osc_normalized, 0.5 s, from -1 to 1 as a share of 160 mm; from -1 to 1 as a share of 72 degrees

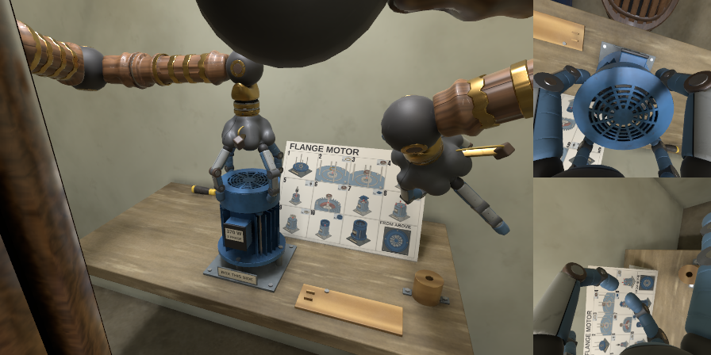R 580 -409 291, 77 -27 -57, -33 61 -73, 22, tips 0 -21 163, 146 0 158, 0 21 163, -146 0 157. L 538 10 232, 0 0 -100, -87 49 0, 148, tips 0 85 179, 83 0 179, 0 -82 179, -85 0 179. Base. Camera -138 -316 569, 85 35 -39, 37 -93 -2

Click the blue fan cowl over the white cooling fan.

[0.000, 0.000, 0.000, 0.000, 0.000, 0.000, 0.77, 0.000, 0.000, 0.000, 0.000, 0.000, 0.000, 0.000, 0.000, 0.000, 0.000, 0.000, 0.000, -0.001, -0.003, -0.060, 0.000, 0.000, 0.000, -0.36, 0.000, 0.000, 0.000, 0.000, 0.000, 0.000, 0.000, 0.000, 0.000, 0.000, 0.000, 0.000, 0.000, 0.000, 0.000]
